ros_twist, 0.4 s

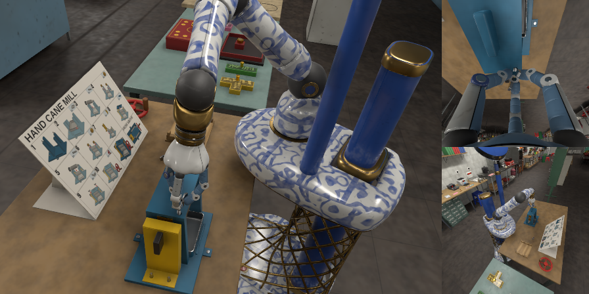R 98 510 238, -5 21 -98, -99 14 8, 12, tips 0 -15 147, 11 7 145, -13 7 146. Base. Camera -218 883 807, 40 -65 -65, -81 -58 8

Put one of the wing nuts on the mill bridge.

twist: {linear: {x: -0.001, y: 0.002, z: -0.024}, angular: {x: 0.00, y: 0.00, z: 0.00}}
gripper: {position: 0.000}
thumb: {thumb_x: 0.000, thumb_y: 0.000, thumb_z: 0.000}
index: {index_x: 0.005, index_y: -0.001, index_z: 0.002}
middle: {middle_x: 0.000, middle_y: 0.000, middle_z: 0.000}
cmd_vel: {linear: {x: 0.000, y: 0.000}, angular: {z: 0.000}}
